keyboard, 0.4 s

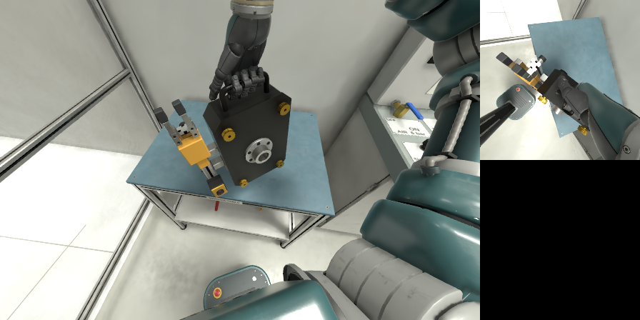R 12 185 265, 24 80 -55, -41 60 69, 0, tips 55 100 78, 23 51 64, 5 47 59, -12 45 56, -28 42 59. Base. Head -17 52. Camera 1420, 0 79 61, 100 0 0

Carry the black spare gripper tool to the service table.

> d5 s2 B 10 17 -1.4
